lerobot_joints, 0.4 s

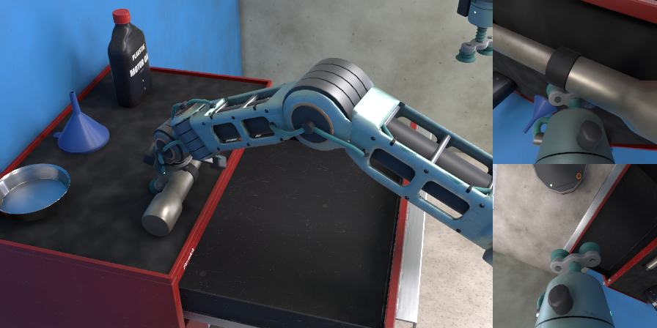R joints 152 -6 57 83 56 -66 2, 456 36 1240, 0 0 -100, 0 100 0, 40. L joints 119 26 -9 62 -9 -23 21, 730 534 985, 54 6 -84, -60 72 -34, 40. Torso joints 689. Camera -143 787 1712, 70 -35 -62, -48 -88 -4
{"right_j1.pos": 152.2, "right_j2.pos": -6.3, "right_j3.pos": 57.4, "right_j4.pos": 83.3, "right_j5.pos": 56.3, "right_j6.pos": -65.8, "right_j7.pos": 1.5, "right_grip.pos": 100, "left_j1.pos": 118.8, "left_j2.pos": 26.4, "left_j3.pos": -9.5, "left_j4.pos": 61.7, "left_j5.pos": -8.9, "left_j6.pos": -23.2, "left_j7.pos": 21.5, "left_grip.pos": 100, "t1.pos": 688.6}

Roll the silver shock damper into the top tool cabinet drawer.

{"right_j1.pos": 152.2, "right_j2.pos": -6.2, "right_j3.pos": 57.5, "right_j4.pos": 83.4, "right_j5.pos": 56.3, "right_j6.pos": -65.8, "right_j7.pos": 1.5, "right_grip.pos": 100, "left_j1.pos": 125.1, "left_j2.pos": 24.3, "left_j3.pos": -11.2, "left_j4.pos": 74.1, "left_j5.pos": -7.3, "left_j6.pos": -17.1, "left_j7.pos": 21.1, "left_grip.pos": 100, "t1.pos": 688.5}
